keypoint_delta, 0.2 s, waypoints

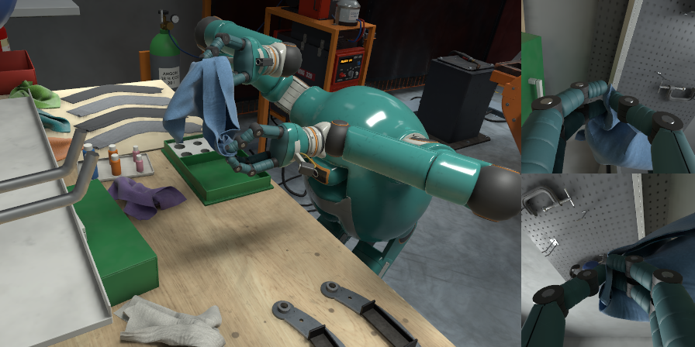R -79 230 769, -66 -14 -74, 4 97 -22, 0, tips 0 -6 144, 12 7 145, -12 8 146. L -23 358 678, -88 -6 -47, 13 -98 -12, 0, tips 0 6 143, 12 -9 146, -12 -9 145. Base. Camera 654, 4 51 86, 100 -7 0

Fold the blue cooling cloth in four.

R499503499501495500500495500t500508496i500494497m500493497 L499501499501495501500495500t500492496i500507497m500506498
